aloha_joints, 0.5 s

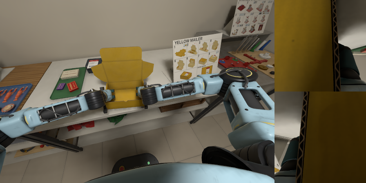R joints 85 41 -105 124 30 -82 10, 503 -124 43, 72 -9 -69, 11 99 -1, 9, tips 18 -13 130, 19 12 128, -19 10 129, -19 -12 130. L joints 68 44 -87 121 27 -76 -8, 518 105 38, 70 -5 -71, 4 100 -3, 6, tips 18 15 130, 19 -7 128, -19 -9 128, -19 13 129. Torso joints 608. Base. Head -10 50. Camera 123 -14 504, 63 -12 -77, -18 -98 0
[1.186, 0.769, -1.517, 2.114, 0.463, -1.331, -0.142, 0.05, 0.018, 0.015, 0.130, 0.019, -0.007, 0.128, -0.019, -0.009, 0.128, -0.019, 0.013, 0.129, 1.483, 0.718, -1.833, 2.162, 0.521, -1.438, 0.173, 0.08, 0.018, -0.013, 0.130, 0.019, 0.012, 0.128, -0.019, 0.010, 0.129, -0.019, -0.012, 0.130, 0.608, 0.000, 0.000, 0.000, -0.182, 0.878]

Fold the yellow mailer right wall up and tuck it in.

[1.172, 0.767, -1.532, 2.111, 0.407, -1.321, -0.119, 0.00, 0.018, 0.013, 0.129, 0.019, -0.005, 0.127, -0.019, -0.006, 0.127, -0.019, 0.008, 0.127, 1.459, 0.718, -1.852, 2.148, 0.485, -1.405, 0.187, 0.00, 0.018, -0.009, 0.128, 0.019, 0.012, 0.128, -0.019, 0.002, 0.127, -0.019, -0.003, 0.127, 0.606, 0.000, 0.000, 0.000, -0.181, 0.879]
